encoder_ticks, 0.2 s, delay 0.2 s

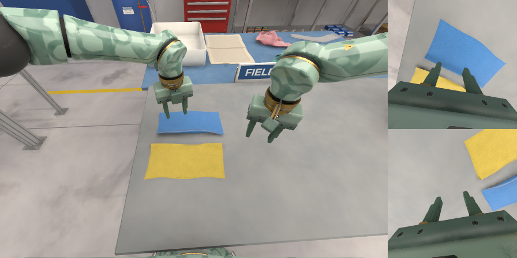R joints 130 41 -127 121 -100 77 -114, 425 -192 105, 0 0 -100, 33 95 0, 51. L joints 114 13 -116 80 -95 83 -124, 542 62 82, 0 0 -100, 33 -94 0, 51. Torso joints 287. Base. Head 0 52. Camera 163 0 466, 62 0 -78, 0 -100 0
3523,2519,603,3420,915,2929,756,51,3340,2198,723,2959,965,2995,633,51,287,0,0,2048,2048,2634

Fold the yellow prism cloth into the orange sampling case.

3544,2528,577,3453,919,2907,624,54,3299,2126,721,2868,971,2988,470,54,288,0,0,2048,2048,2634
